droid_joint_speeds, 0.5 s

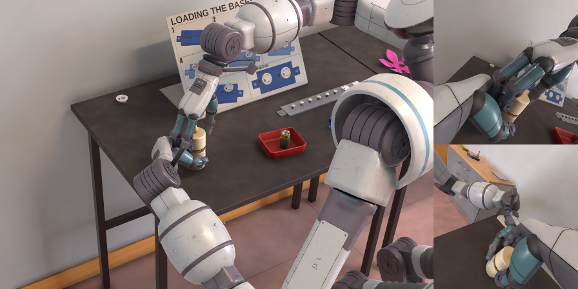R joints 125 6 -89 98 95 -56 -12, 555 326 92, 1 -1 -100, -22 98 -1, 63, tips 22 16 154, 30 100 154, 5 100 155. L joints 22 37 28 122 93 -69 26, 558 333 36, 0 -87 -49, -100 0 1, 47, tips 22 -26 153, 30 -92 155, 6 -94 155. Torso joints 270. Camera -585 1274 1214, 59 -53 -61, -64 -76 4

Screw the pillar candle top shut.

[-0.13, -0.08, 0.15, -0.20, 0.27, -0.31, -0.72, 0.62, 0.000, 0.014, 0.000, 0.000, -0.021, 0.002, 0.000, -0.016, 0.000, 0.00, 0.00, 0.00, 0.00, 0.00, 0.00, 0.00, 0.73, 0.000, 0.000, 0.000, 0.000, 0.000, 0.000, 0.000, 0.000, 0.000, 0.001]
